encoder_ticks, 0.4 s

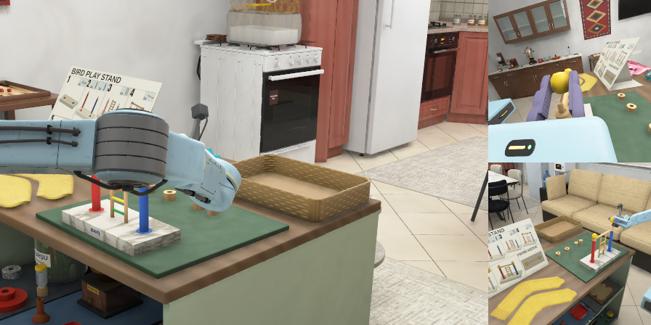R joints 65 83 65 96 14 88 27, 550 -69 1012, 6 92 39, 100 -6 -1, 25. Torso joints 529. Camera -306 -1060 1311, 72 64 -27, 67 -74 3
2789,2993,2787,3141,2212,3053,2359,25,529

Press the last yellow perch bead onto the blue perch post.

2794,3024,2801,3157,2211,3078,2336,0,529
